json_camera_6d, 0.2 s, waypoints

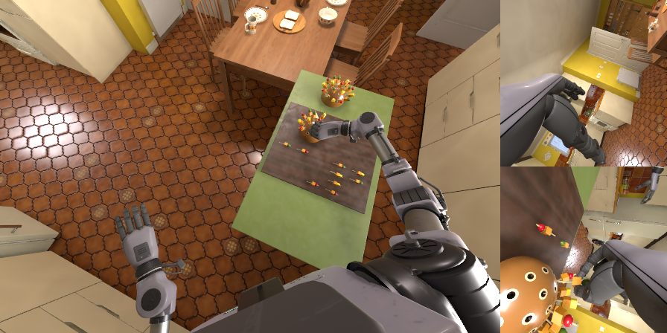R 307 -192 814, -37 -52 77, -86 50 -7, 2, tips 16 35 124, 22 60 125, 5 45 63, -12 43 56, -28 40 50. L -355 186 549, -63 -27 73, -1 94 34, 96, tips 15 12 123, 26 -105 124, 5 -106 125, -16 -106 122, -40 -102 103. Base. Camera 840, 0 -31 -95
{"right": {"position": [0.307, -0.192, 0.814], "rotation": [0.352, 0.689, 0.634, -0.861, 0.504, -0.070], "gripper": 0.002, "thumb": [0.016, 0.035, 0.124], "index": [0.022, 0.060, 0.125], "middle": [0.005, 0.045, 0.063], "ring": [-0.012, 0.043, 0.056], "little": [-0.028, 0.040, 0.050]}, "left": {"position": [-0.355, 0.186, 0.549], "rotation": [0.776, -0.209, 0.595, -0.009, 0.940, 0.342], "gripper": 0.096, "thumb": [0.015, 0.012, 0.123], "index": [0.026, -0.105, 0.124], "middle": [0.005, -0.106, 0.125], "ring": [-0.016, -0.106, 0.122], "little": [-0.040, -0.102, 0.103]}, "base": [0.000, 0.000, 0.000]}

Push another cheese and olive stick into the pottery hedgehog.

{"right": {"position": [0.309, -0.193, 0.814], "rotation": [0.415, 0.612, 0.673, -0.811, 0.585, -0.032], "gripper": 0.000, "thumb": [0.018, 0.045, 0.121], "index": [0.021, 0.051, 0.121], "middle": [0.005, 0.045, 0.063], "ring": [-0.012, 0.042, 0.056], "little": [-0.027, 0.040, 0.051]}, "left": {"position": [-0.355, 0.186, 0.549], "rotation": [0.776, -0.209, 0.595, -0.009, 0.940, 0.342], "gripper": 0.096, "thumb": [0.015, 0.012, 0.123], "index": [0.026, -0.105, 0.124], "middle": [0.005, -0.106, 0.125], "ring": [-0.016, -0.106, 0.122], "little": [-0.040, -0.102, 0.103]}, "base": [0.000, 0.000, 0.000]}
